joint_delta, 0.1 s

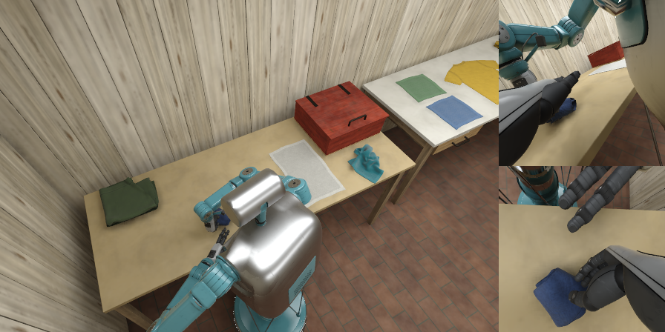R joints 69 5 -87 91 58 -99 -28, 396 -32 863, 28 -67 -69, -26 64 -72, 19, tips 16 32 124, 21 66 125, 4 66 125. L joints 27 63 -77 133 32 -12 24, 238 58 861, -9 -53 -84, -53 74 -41, 29, tips 56 -104 74, 27 -144 96, 4 -153 102. Torso joints 319. Base. Camera -281 397 2299, 43 -44 -78, -75 -66 -4

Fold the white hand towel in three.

R500531544533529509509510t499493501i500503500m500503500 L500500500500500500500499t499500500i500500500m500500500 B500500500
